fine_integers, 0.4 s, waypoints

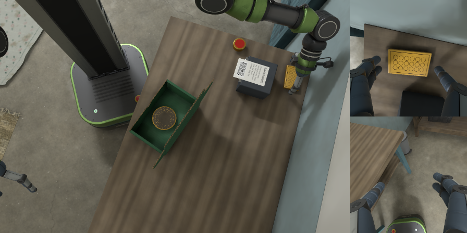R 545 -253 147, 64 5 -76, -9 -99 -14, 102, tips 0 -60 145, 12 59 147, -12 59 147. L 415 759 28, 4 11 -99, 87 -48 -1, 112, tips 0 64 145, 12 -65 147, -12 -65 147. Base. Camera 621 239 929, -20 5 -98, 29 96 -1
54488,-25278,14690,-28517,1965,-10340,10178,0,-6023,14541,1152,5876,14678,-1152,5853,14665,41457,75868,2840,-26441,-15560,-1428,11236,0,6439,14529,1151,-6545,14699,-1151,-6469,14687,0,0,0

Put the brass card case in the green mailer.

54450,-25299,14705,-28520,1964,-10348,10230,0,-6050,14536,1151,5912,14672,-1151,5941,14657,41488,75913,1692,-26427,-15558,-1455,9794,0,5527,14529,1152,-5901,14701,-1152,-5824,14687,-1,0,-3
